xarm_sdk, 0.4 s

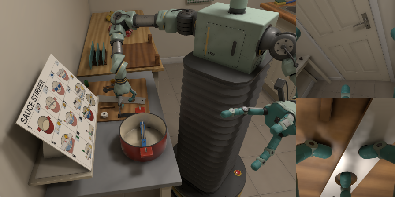R 329 -412 11, -4 -3 -100, -86 -50 5, 47, tips 0 -31 133, 27 16 132, -27 16 133. L 518 286 394, 94 -34 -7, -33 -94 7, 142, tips 0 82 147, 71 -41 147, -71 -41 147. Base. Camera 926 350 788, -57 -54 -62, -67 74 -3
right.set_servo_cartesian([328.8, -412.4, 10.8, 177.3, -0.3, -59.8])
right.set_gripper_position(278)
right.move_thumb(0.0, -31.3, 132.5)
right.move_index(26.5, 15.9, 132.4)
right.move_middle(-27.3, 15.7, 132.6)
left.set_servo_cartesian([517.6, 286.2, 394.4, 134.4, -84.1, 26.0])
left.set_gripper_position(850)
left.move_thumb(0.0, 82.0, 146.6)
left.move_index(71.1, -41.1, 146.5)
left.move_middle(-71.1, -41.0, 146.5)
base.move(0.0, 0.0, 0.0)

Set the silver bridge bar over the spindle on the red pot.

right.set_servo_cartesian([328.3, -413.2, 7.7, 177.3, -0.2, -59.8])
right.set_gripper_position(184)
right.move_thumb(0.0, -24.4, 129.5)
right.move_index(16.9, 9.5, 127.4)
right.move_middle(-17.2, 9.8, 127.6)
left.set_servo_cartesian([517.6, 286.0, 394.4, 133.6, -84.1, 26.7])
base.move(-0.1, 0.0, 0.0)
